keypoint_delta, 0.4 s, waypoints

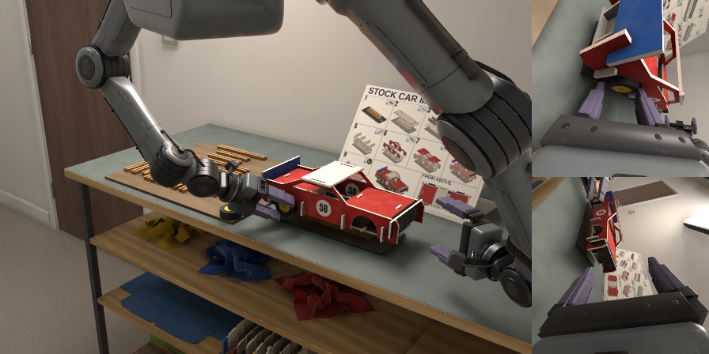R 339 480 965, -40 0 91, 0 -100 0, 94. L 39 554 1212, 86 46 23, 51 -77 -39, 54. Base. Camera 610, 0 37 93, 100 0 0

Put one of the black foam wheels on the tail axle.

R500500501 L500500501507491495495509505 B500500500
